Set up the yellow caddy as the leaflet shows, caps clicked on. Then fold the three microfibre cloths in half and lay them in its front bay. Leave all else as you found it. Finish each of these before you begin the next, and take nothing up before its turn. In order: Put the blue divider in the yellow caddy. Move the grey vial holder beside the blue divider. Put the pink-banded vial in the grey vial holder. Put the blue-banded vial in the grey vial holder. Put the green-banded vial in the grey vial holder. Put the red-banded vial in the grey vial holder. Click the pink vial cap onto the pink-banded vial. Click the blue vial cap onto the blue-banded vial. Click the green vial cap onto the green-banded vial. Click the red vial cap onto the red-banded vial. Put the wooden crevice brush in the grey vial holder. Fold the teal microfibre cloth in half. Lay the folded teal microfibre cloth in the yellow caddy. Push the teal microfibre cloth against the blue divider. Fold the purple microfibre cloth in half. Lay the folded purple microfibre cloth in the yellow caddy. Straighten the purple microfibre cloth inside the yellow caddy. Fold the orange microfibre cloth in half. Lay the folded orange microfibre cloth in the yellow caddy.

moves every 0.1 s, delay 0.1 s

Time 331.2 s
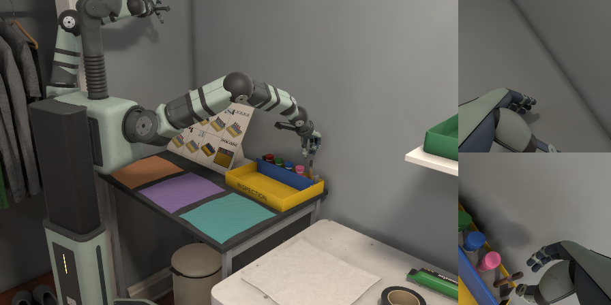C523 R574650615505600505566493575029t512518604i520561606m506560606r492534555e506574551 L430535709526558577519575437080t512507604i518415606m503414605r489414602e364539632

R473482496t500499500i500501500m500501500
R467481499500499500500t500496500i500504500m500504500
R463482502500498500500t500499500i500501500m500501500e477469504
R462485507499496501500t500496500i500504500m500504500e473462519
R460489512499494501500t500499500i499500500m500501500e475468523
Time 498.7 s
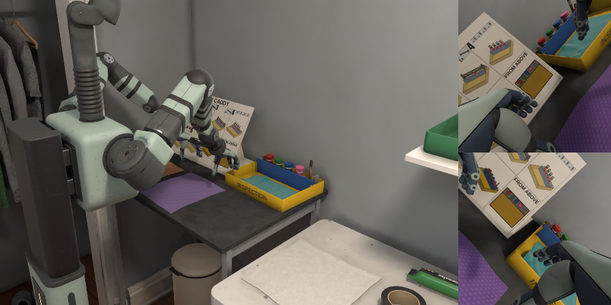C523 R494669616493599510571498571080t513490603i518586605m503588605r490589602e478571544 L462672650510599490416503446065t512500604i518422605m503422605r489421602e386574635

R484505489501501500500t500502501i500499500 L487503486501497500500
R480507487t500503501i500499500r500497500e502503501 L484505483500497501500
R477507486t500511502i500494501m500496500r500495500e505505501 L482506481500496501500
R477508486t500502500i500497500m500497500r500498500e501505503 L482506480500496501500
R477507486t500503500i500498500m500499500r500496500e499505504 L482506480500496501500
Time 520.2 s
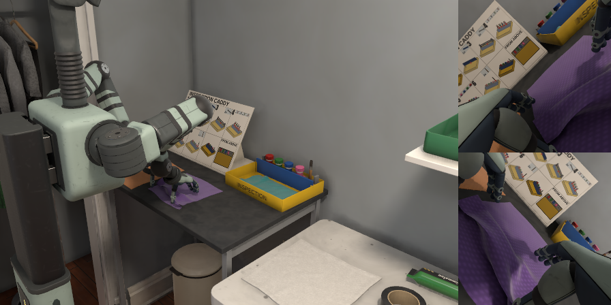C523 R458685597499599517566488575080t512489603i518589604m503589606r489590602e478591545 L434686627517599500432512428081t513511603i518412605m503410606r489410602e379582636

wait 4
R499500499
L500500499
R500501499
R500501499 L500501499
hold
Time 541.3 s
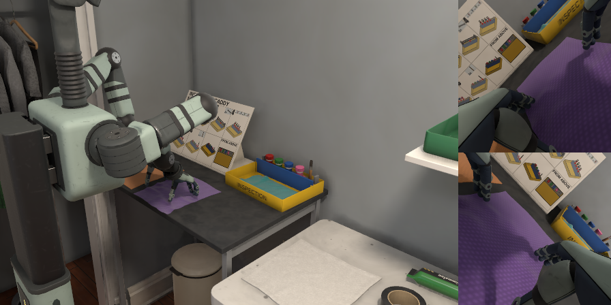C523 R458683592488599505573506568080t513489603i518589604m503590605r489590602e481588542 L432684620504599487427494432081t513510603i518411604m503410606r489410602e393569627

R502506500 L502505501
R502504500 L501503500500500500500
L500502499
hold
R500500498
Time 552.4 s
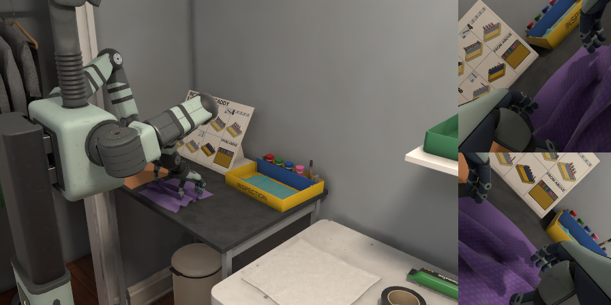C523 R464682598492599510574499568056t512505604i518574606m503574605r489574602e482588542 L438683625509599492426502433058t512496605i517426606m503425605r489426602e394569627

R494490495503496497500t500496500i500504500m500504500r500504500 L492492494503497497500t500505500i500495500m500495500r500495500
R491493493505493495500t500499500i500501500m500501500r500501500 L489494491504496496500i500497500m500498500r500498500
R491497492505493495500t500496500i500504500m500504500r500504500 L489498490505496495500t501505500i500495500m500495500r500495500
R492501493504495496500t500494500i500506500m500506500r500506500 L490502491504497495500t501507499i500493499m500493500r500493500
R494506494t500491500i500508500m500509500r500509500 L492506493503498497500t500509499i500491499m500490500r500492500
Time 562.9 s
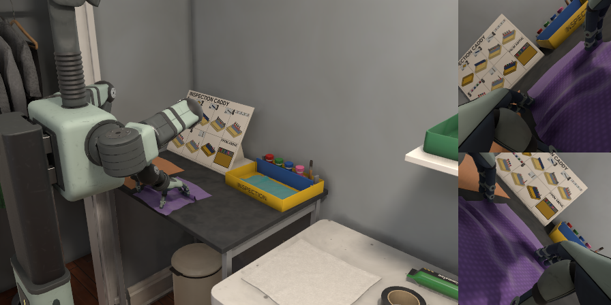C523 R451684587503598521565482574080t515485601i518589604m503589606r489590603e470594550 L423685615521598504433518428081t513506604i518412605m503410605r489410602e382600637

R505494503 L504493500500501500500t500503500e507475498
R507495504500501500500 L505495501e518468495
R508497504 L506497503500501501500e525465489
R508498505499502501500 L506498504500501501500e527467487
R509498506 L507498505500501501500
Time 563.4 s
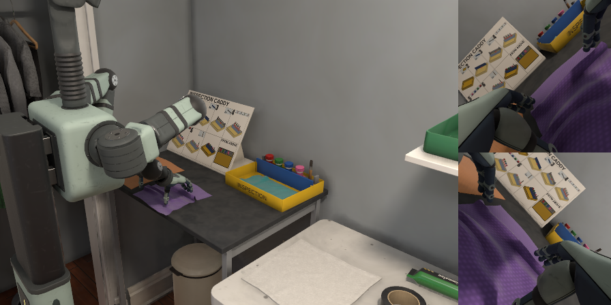C523 R454681589502598521566483573080t513489603i518589604m503589606r489590603e473591548 L426682617521598504432518429081t513511603i518412605m503410605r489410602e388587635

R508498505 L506499505499502501500
R508497505500501500500 L506498506
R507498505 L506498505
R507498505500501501500 L507498505500501501500
R509498505500502501500 L507499505500502501500
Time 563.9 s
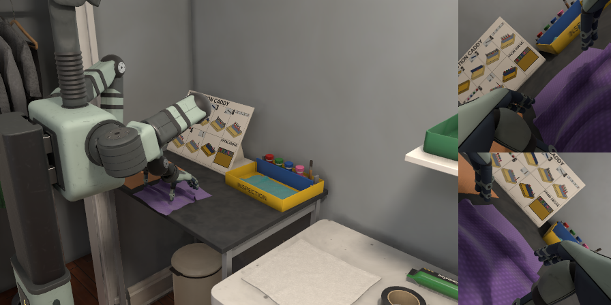C523 R458680593502598520568484572080t513489603i518589604m503589606r489590603e477589546 L431681620520598503430516431081t513510603i518412605m503410605r489410602e396575629

R509498505 L507498505
R508498505499501500500 L507498505500501501500
R507498504 L506498505499501501500
R505498503500501500500 L505499504
R504499502 L504499502500501500500
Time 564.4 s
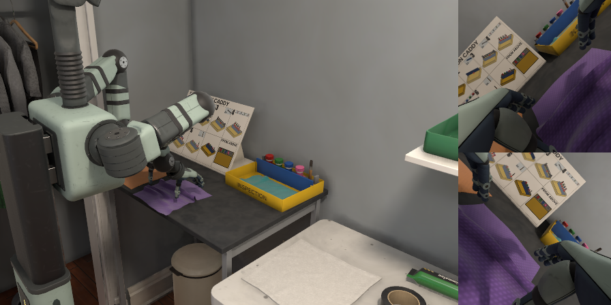C523 R463680597502598519569485571080t513489603i518589604m503589606r489590603e479588544 L435681624519598501428515432081t513511603i518412605m503410605r489410602e399570625

R502499501500501500500 L503499500
hold
R500499499
hold
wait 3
B502500500
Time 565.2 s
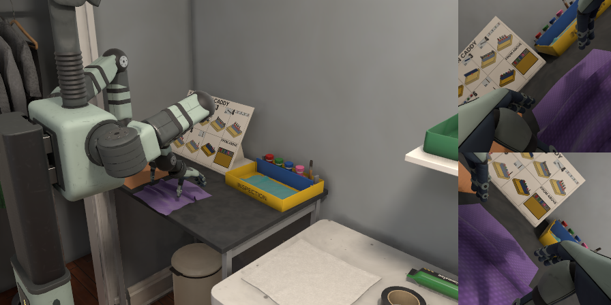C523 R464680598502598519570485570080t513489603i518589604m503589606r489590603e479588544 L436681625519598501427514433081t513511603i518412605m503410605r489410602e400570625

B510500500
B520500500
B525500500
B521500500
B510500500
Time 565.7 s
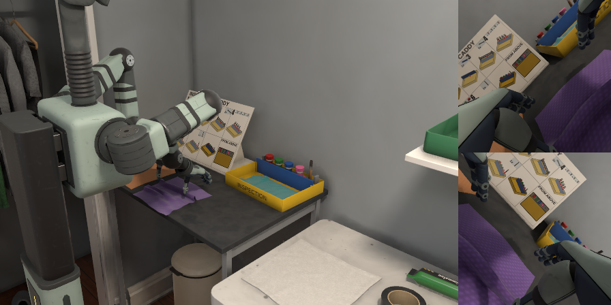C523 R471680604502598518570486570080t513489603i518589604m503589606r489590603e485588549 L443681630519598501427514433081t513511603i518412605m503410605r489410602e405570629

hold
hold
hold
hold
hold
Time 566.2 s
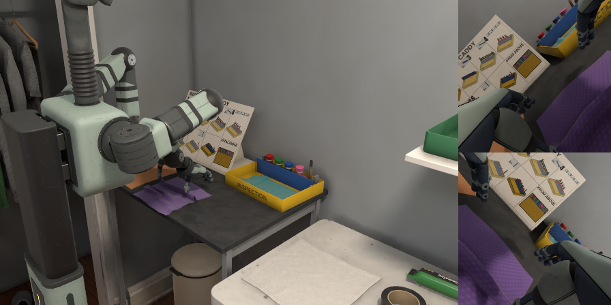C523 R470679603502598519570485570080t513489603i518589604m503589606r489590603e486587550 L442680630519598501427515433081t513511603i518412605m503410605r489410602e407570631

hold
hold
hold
hold
R501499499t500501500i500499500m500499499r500499500 L500499500t500499501i500501500m500502500r500501500
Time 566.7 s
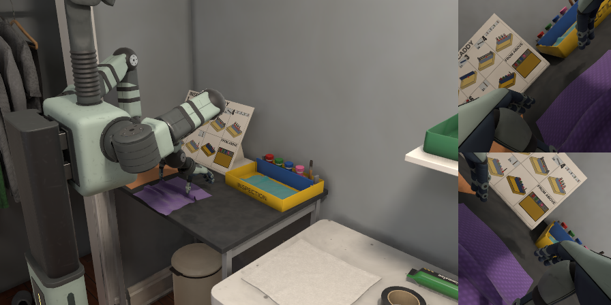C523 R471679604502598519570485570080t513489603i518589604m503589606r489590603e486588550 L443681631519598501427514433081t513511603i518412605m503410605r489410602e407570631

R502500500499501501500t500504502i500498501 L502500501499500501500t500496502i500502501
R503500500499501502500i500498501r500496500 L503500502499500502500i500502501m500505500r500504500
R503500500499501502500t500511503i500498501m500499501r500494500 L504499503499500502500t500490502i500501500m500501500r500505500
R504500501498501502500t500503501i500501500m500497501r500500499 L504499503498500502500t499498500i500499500r500500499
R504500502498501503500t500504500i500497500m500494500r500499499 L504500504498500502500t499496500i500502500m500503500r500501500
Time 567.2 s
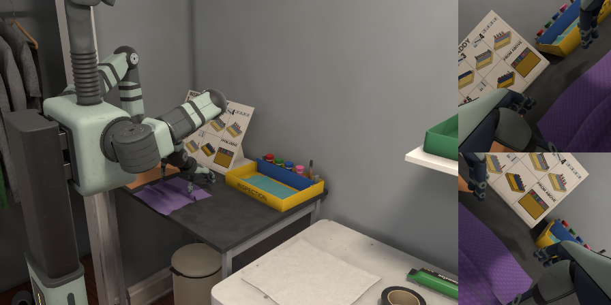C523 R473680605500599517572488569077t513496605i518585606m503588605r489585603e488587549 L444681632516599499427511433076t513504605i517417606m503414605r489415602e408568630

R504500501498501503500i500494500m500491500r500497500 L504500505498501503500t500497499i500504499m500507500r500504500
R504500501497501503500t500503499i500491500m500490500r500493500 L505500505497501503500t500495500i500507499m500510500r500507500
R504501501497501502500t499505499m500490500r500491500 L505500505497500503500t500496500i500506499m500511500r500509500
R504502501498501502500t499508500m500495500r500490500 L504501504498500503500t500494500i500506499m500510500r500510500
R504503501498501503500t500510500i500497499m500495500r500489500 L503503503498500503500t500492500m500505500r500511500
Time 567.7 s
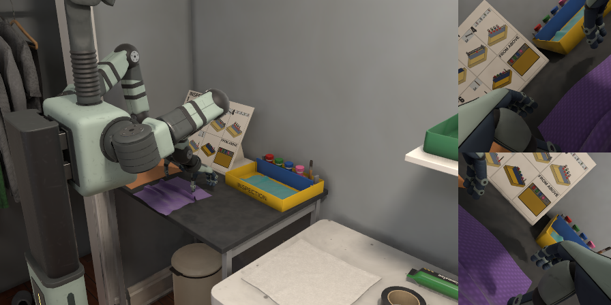C523 R475680606495599512573495568060t513502605i517575606m503575605r489578602e489587548 L447681635511599493426504433061t513499605i517424606m503425605r489422602e409566628

R504503501498501503500t500505500i500493499m500495500r500495500 L503504503498500502500t500495500i500504500m500505500r500505500
R504504501t500503500i500491500m500495500r500495500 L503504503499500501500t500496500i500505500m500505500r500505500
R503504500t500503500i500497500m500495500r500495500 L503504503t500496500i500505500m500505500r500505500
R502506500t500504500i500496500m500495500 L502505502t500496500i500505500m500504500
R502507500t500504500i500497500 L501506501t500496500i500504500m500503500
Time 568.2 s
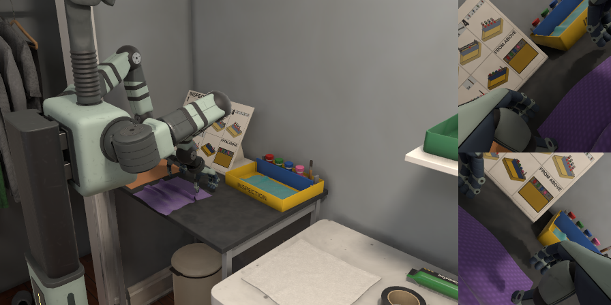C523 R477683607492599510574499567045t513509605i517568606m503568605r489567602e491588547 L449684638509599491426500433046t513491605i517432605m504433606r489433602e411567628

R501506499t500501500i500499500m500499500 L501506500t500498500i500501500m500501500
R501504499t501509499i500495499m500497499 L501504499t500490499i500506499m500504499
R500501499500501500500t500501500i500499500m500499500 Lt500499500i500501500m500501500
Rt500503500i500498500m500499500 Lt500498500i500502500m500501500
R500499498500500500500t500498500i500501500m500501500 Lt500502500i500498500m500499500
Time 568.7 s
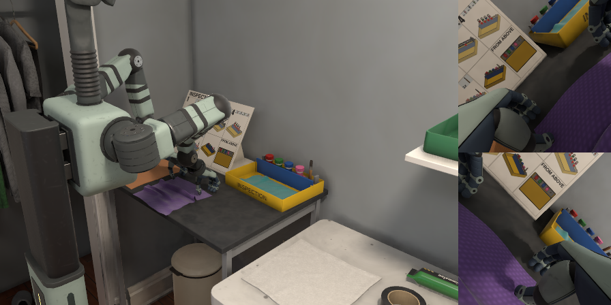C523 R478685608492599510574499567035t513515604i517564605m503564605r489565602e490590548 L449687638509599491426500433035t513484604i517437605m504436605r489434602e412570628

Rt500499500i500501500 Lt500501500
R500499499
hold
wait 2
R500501498 L500501499
R500503498 L500503499
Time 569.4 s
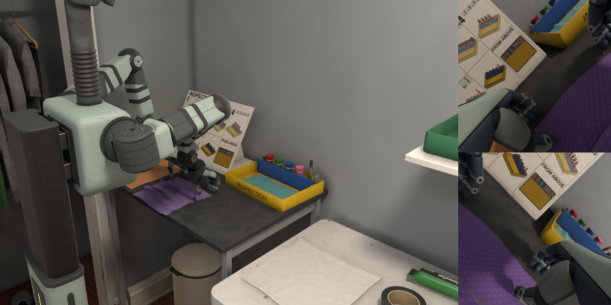C523 R478685608492599509574499567037t513514604i517565605m503565605r489565602e490590548 L449687638509599491426501433037t513486604i517435605m504436605r489434602e412570628

R500503499 L500503499
R499503499 L500503499
hold
hold
hold
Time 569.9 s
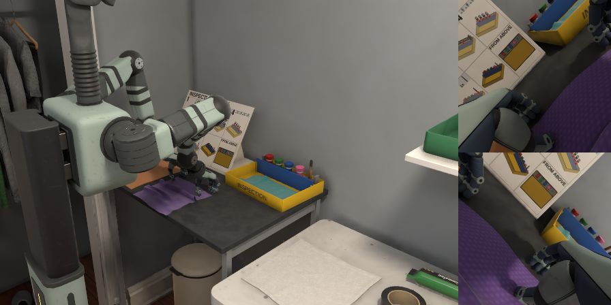C523 R478687608492599509574499567037t513514604i517565605m503565605r489565602e490592548 L449688638509599491426501433037t513486604i517435605m504436605r489434602e413572629

R500500498
L499500498
R500501499 L500501499
R500501499 L500501499
R499501499
L500501498
Rt500501500r500497500 Li500499500r500503500
R499502498t500506499i500497499m500499500r500494500 L499501498t500494499i500502500m500501500r500506500
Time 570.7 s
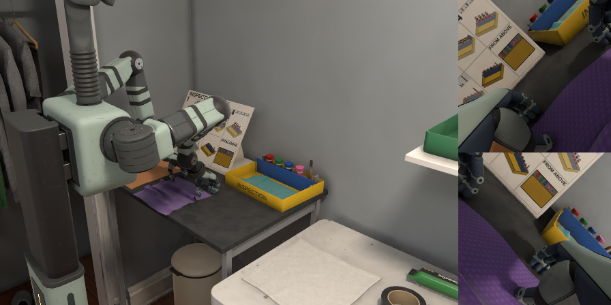C523 R478687608492599509574499567038t513514604i517565605m503565605r489565602e490592548 L449689638509599491426501433038t512486604i517435605m504436605r489434602e413572629

R498501498t501515498i500492499m500496500 L498501497t501486497i500507499m500504499
R498501497t502526493i500486497m501493498 Lt502474494i500514498m500507499
R498501497t502524493i500487497m501491498r500498500 L498501497t502477493i500513497m500508498r500502500
R497501497t502521492i500487497m500489498r500496500 L497500497t502479492i500514497m500510498r500504500
R497500497t500505499i500495500m500494500r500494500 L497500497t501493498i500506499m500508499r500506500
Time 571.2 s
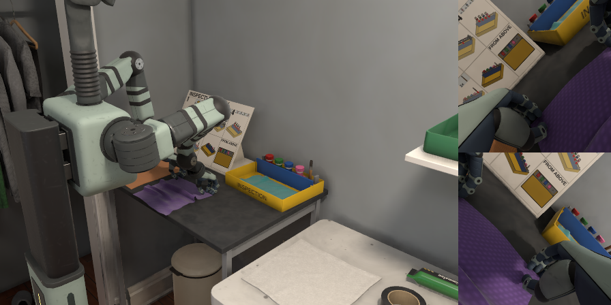C523 R477688607493599510574499567007t514536600i517552603m504560603r489560602e490592548 L449689638509599492426501433008t514464600i517447603m504440604r489440602e413573629

R497500496t498481507i500508503m500500502r500498500 L497500497t500502502i500501500m500504500r500507500
R497501497t498481507i500506503r500497500 L497500497t499508504i500499501m500501501r500507500
R497501497i500505502m500501502 L498501497t498518506i500494502m500497502r500500499
Rt500496501i500499500m500499501r500497500 L498501497t499514505i500496502m500499502r500501500
R497502497t500503499m500500501r500495500 L498501497t500505502i500497501m500498501r500503500
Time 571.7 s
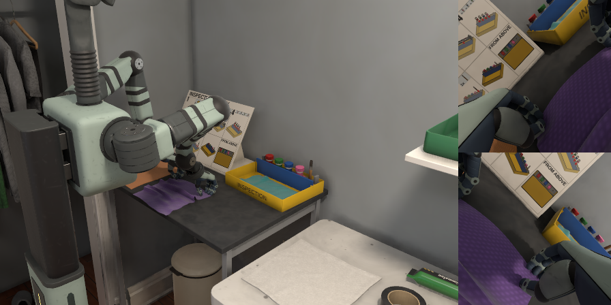C523 R476687606493599510574499567017t513526604i518555605m504556604r489556602e490592548 L448689637509599492426501433005t513466601i517449604m504447604r489446602e413573629

R497502497t501509498i500496499m500499500r500495500 Lt500494499i500502500m500500501
Rt501513496i500494498m500497499 Lt501490498i500504499m500502500
R498501498t501513496i500493498m500496499 L499501498m500502500
Rt501508498i500496499 Lt499508502i500498501m500501501r500497500
R500499499500500500500t499492503i500504502m500500501r500501500 L500499499500500500500
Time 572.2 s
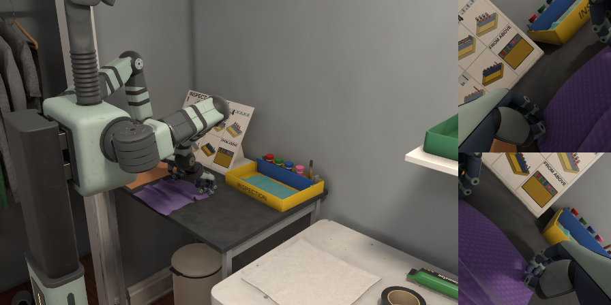C523 R476687606493599510574499567003t514537601i518549603m504557605r489551602e490592548 L448689637509599492426501433004t514464602i517450604m503446604r489449602e412573629

Rt500496502i500501501m500499500r500499500 Lt499510502
Rt500503499i500496499m500497499r500498500
Rt501508497i500494498m500496499 Lm500500501
Rr500498500 Lt500502501
Rt499487503i500507501m500501501r500505500
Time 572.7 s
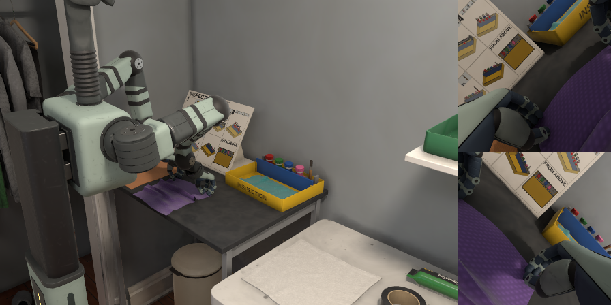C523 R476687606493599510574499567000t513538601i518547604m504553604r489549602e490592548 L448689637509599492426501433015t512474604i517446605m503447605r489446602e412572629

Rt499487503i500506501m500501501r500505500 Lt500502500i500499500m500499500r500499500
R500496499t499485503i500509501m500505501r500508500 L499500498m500498500
R500492499t500494501i500503501m500502501r500502500 L499498498
R500491499501499500500t500494501i500504501m500504501r500504500 L499496499t500504500i500498500m500496500r500498500
R500491500501498500500t500498500i500501500m500501500r500501500 L500494499t500502500m500498500r500499500
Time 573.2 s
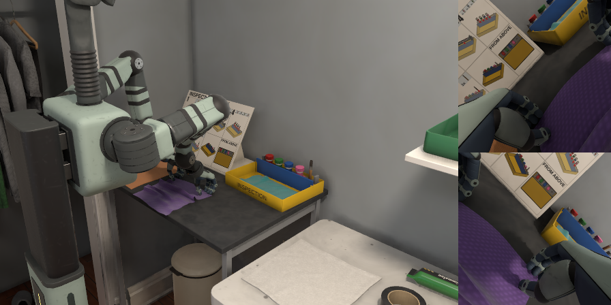C523 R476686606493599510574499567018t512524604i518555605m504555605r489556602e490591548 L447688637509599492426501433018t512476604i517446605m503446605r489445602e412572629

R500492502501496499500t500495500i500504500m500504500r500505500 L501493499t500504500i500495500m500496500r500496500
R500495503501494499500t500499500i500501500m500501500r500500499 L503493500t500501500i500498500m500499500r500498500
R501498504501492499500t500497500i500503500m500503500r500503500 L503495502t500504500i500496500m500496500r500496500
R502499504501492498500t500499500i500501500m500501500r500501500 L504496502501500499500t500501500i500499500m500499500r500499500
R501499504501492498500t500496500i500504500m500504500r500505500 L505497502t500504500i500496500m500496500r500496500
